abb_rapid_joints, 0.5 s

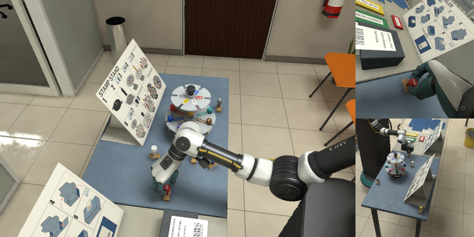R joints 25 -4 78 28 -82 -56, 531 -111 62, 0 0 -100, 52 85 1, 19, tips 15 29 125, 24 63 126, 7 62 125, -10 40 66, -22 39 59. Torso joints 445. Base. Camera 303 319 888, 27 -65 -71, -93 -37 -1
MoveAbsJ [25.2,-3.6,77.6,27.7,-81.8,-56.4], vmax, fine, tool0;
g_MoveTo 18.6;
Set_thumb [14.6,29.1,124.7];
Set_index [24.5,62.9,126.3];
Set_middle [6.5,62.5,125.5];
Set_ring [-10.0,40.1,65.9];
Set_little [-21.7,38.9,59.5];
Set_torso [444.9];
Set_base [0.0,0.0,0.0];

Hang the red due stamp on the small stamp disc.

MoveAbsJ [25.0,-3.6,77.7,27.7,-81.7,-56.5], vmax, fine, tool0;
g_MoveTo 0.1;
Set_thumb [17.8,54.8,114.9];
Set_index [21.6,49.2,121.0];
Set_middle [5.5,51.2,120.6];
Set_ring [-10.0,40.1,62.9];
Set_little [-20.7,38.9,56.4];
